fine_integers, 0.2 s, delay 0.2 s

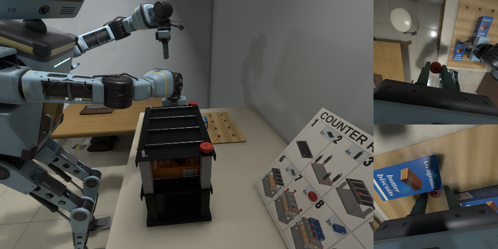R 594 -4 844, 0 0 -100, 100 -9 0, 42. L 587 202 1124, 0 -1 -100, -21 -98 1, 27. Base. Camera 499 -883 1307, 15 86 -48, 98 -18 -2
59392,-355,84405,23183,21201,63,4201,58740,20162,112396,31176,-3309,-12,2678,0,0,0

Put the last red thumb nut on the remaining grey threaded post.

59412,-361,84395,23186,21202,73,463,58751,20168,112365,31177,-3309,-18,0,-1,-2,0
